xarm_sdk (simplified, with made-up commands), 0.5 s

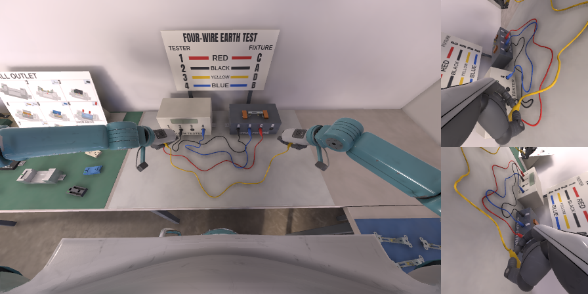R 467 -287 95, 27 -30 -91, 60 80 -9, 2, tips 18 34 106, 19 57 107, 7 45 63. L 474 218 96, 29 31 -90, -60 80 8, 2, tips 17 -34 106, 18 -58 107, 6 -45 63. Base. Head -1 56. Camera 126 -1 588, 56 -1 -83, -1 -100 0
right.set_servo_cartesian([466.9, -287.0, 95.5, -174.5, 23.4, 145.3])
right.set_gripper_position(14)
right.move_thumb(17.9, 34.5, 105.9)
right.move_index(18.7, 57.4, 107.3)
right.move_middle(6.8, 44.8, 62.8)
left.set_servo_cartesian([474.1, 218.1, 96.1, 174.7, 24.7, -145.3])
left.set_gripper_position(16)
left.move_thumb(17.5, -34.3, 105.8)
left.move_index(18.5, -57.5, 107.4)
left.move_middle(6.3, -44.8, 62.8)
base.move(0.0, 0.0, 0.0)
head.move(-0.6, 55.9)

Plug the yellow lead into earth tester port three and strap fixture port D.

right.set_servo_cartesian([535.3, -258.6, 74.0, -173.1, 21.9, 166.6])
right.set_gripper_position(0)
right.move_thumb(18.7, 43.6, 101.9)
right.move_index(20.5, 47.4, 102.3)
right.move_middle(6.8, 44.9, 62.8)
left.set_servo_cartesian([536.5, 143.5, 72.8, 172.9, 23.5, -167.0])
left.set_gripper_position(0)
left.move_thumb(18.3, -40.4, 103.0)
left.move_index(19.5, -51.5, 103.5)
base.move(0.1, 0.0, 0.0)
head.move(-0.8, 55.9)
